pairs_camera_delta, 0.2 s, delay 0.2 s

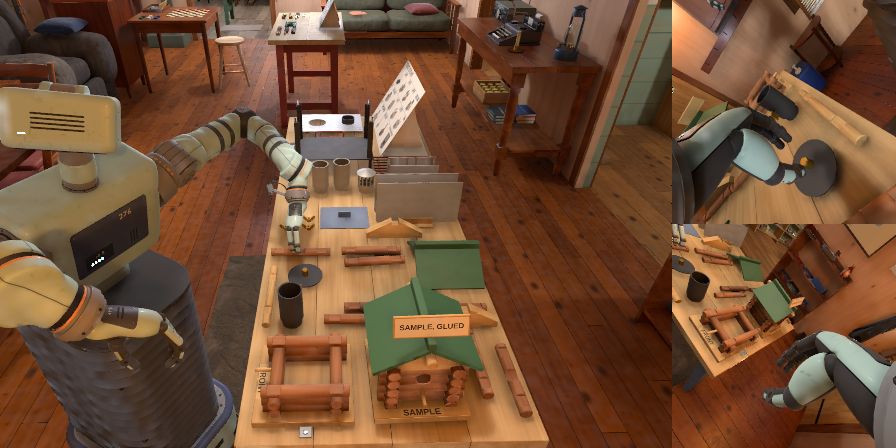R -249 183 617, 0 82 58, 96 -16 22, 32, tips 13 17 104, 17 62 105, 3 62 105. L -106 56 1209, 7 87 48, 0 -49 87, 33, tips 12 -17 105, 18 -62 105, 3 -63 106. Base. Camera 836, 0 -82 -58

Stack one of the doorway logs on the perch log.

R: position x=+0 y=+0 z=+0 rotation rx=-0.1 ry=+0.0 rz=+0.0 thumb thumb_x=+0 thumb_y=+0 thumb_z=+0 index index_x=+0 index_y=+0 index_z=+0 middle middle_x=+0 middle_y=+0 middle_z=+0 | L: position x=-20 y=-6 z=+79 rotation rx=+5.8 ry=-1.4 rz=+3.4 grip=+1 thumb thumb_x=+0 thumb_y=+0 thumb_z=+0 index index_x=+0 index_y=+0 index_z=+0 middle middle_x=+0 middle_y=-1 middle_z=+0 | base forward=+0 left=+0 turn_left=+0.0
